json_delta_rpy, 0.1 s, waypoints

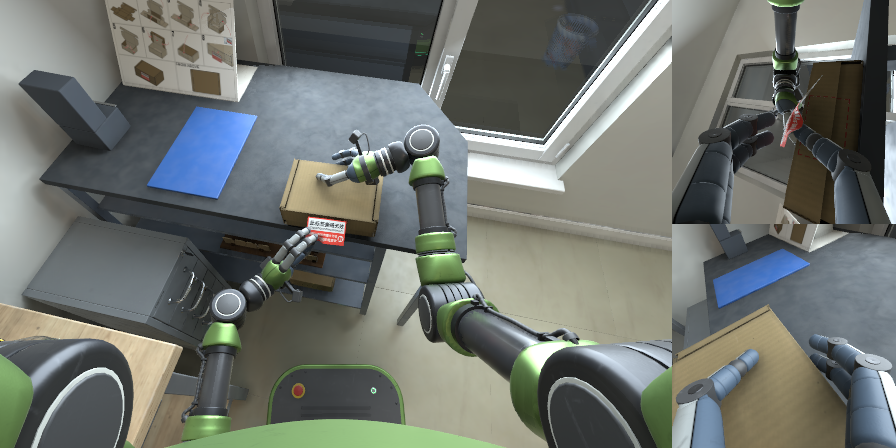R 624 14 909, 43 71 -56, 80 -58 -13, 55, tips 0 -37 146, 12 35 146, -12 35 147. L 434 57 897, 59 -68 43, 38 -23 -90, 20, tips 0 19 146, 12 -18 147, -12 -18 146. Base. Head 0 60. Camera 98 0 1541, 50 0 -87, 0 -100 0

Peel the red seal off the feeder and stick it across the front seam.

{"right": {"position": {"x": -1.3, "y": 0.3, "z": -5.7}, "rotation": {"roll": -0.8, "pitch": 0.0, "yaw": -0.1}, "grip": 0.32, "thumb": {"thumb_x": 0.0, "thumb_y": 7.1, "thumb_z": -0.6}, "index": {"index_x": 0.0, "index_y": -0.2, "index_z": 0.0}, "middle": {"middle_x": 0.0, "middle_y": -7.0, "middle_z": -2.0}}, "left": {"position": {"x": 10.0, "y": 0.0, "z": 5.0}, "rotation": {"roll": 0.4, "pitch": -0.1, "yaw": 0.0}, "thumb": {"thumb_x": 0.0, "thumb_y": -1.0, "thumb_z": -1.0}, "index": {"index_x": 0.0, "index_y": -0.1, "index_z": -0.2}, "middle": {"middle_x": 0.0, "middle_y": -0.3, "middle_z": 0.1}}, "base": {"forward": -0.5, "left": 0.0, "turn_left": 0.0}, "head": {"pan": -0.1, "tilt": 0.0}}
